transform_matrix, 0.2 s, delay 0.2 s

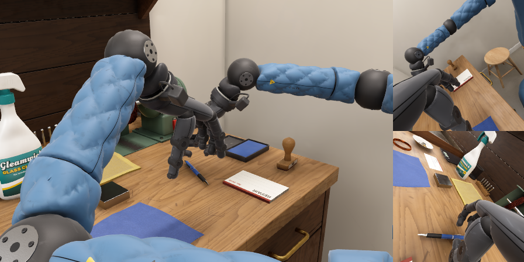R 673 -115 47, 0 0 -100, 78 63 0, 15, tips 18 24 108, 26 67 109, 6 44 75, -13 40 66. L 519 52 144, 1 -2 -100, 1 100 -2, 92, tips 16 7 124, 29 -101 124, 6 -101 124, -17 -101 121. Camera 108 479 424, 65 -68 -36, -73 -69 -2
right matrix: -0.627 0.779 0.004 0.673 0.779 0.627 -0.004 -0.115 -0.006 0.001 -1.000 0.047; gripper: 0.015; thumb: 0.018 0.024 0.108; index: 0.026 0.067 0.109; middle: 0.006 0.044 0.075; ring: -0.013 0.040 0.066
left matrix: -1.000 0.007 0.005 0.519 0.007 1.000 -0.022 0.052 -0.006 -0.022 -1.000 0.144; gripper: 0.092; thumb: 0.016 0.007 0.124; index: 0.029 -0.101 0.124; middle: 0.006 -0.101 0.124; ring: -0.017 -0.101 0.121

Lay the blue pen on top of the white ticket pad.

right matrix: -0.640 0.768 0.002 0.677 0.768 0.640 -0.003 -0.109 -0.004 0.000 -1.000 0.043; gripper: 0.013; thumb: 0.018 0.026 0.107; middle: 0.006 0.044 0.076; ring: -0.013 0.040 0.067
left matrix: -1.000 0.007 0.004 0.519 0.007 1.000 -0.017 0.052 -0.004 -0.017 -1.000 0.145; thumb: 0.017 0.008 0.124
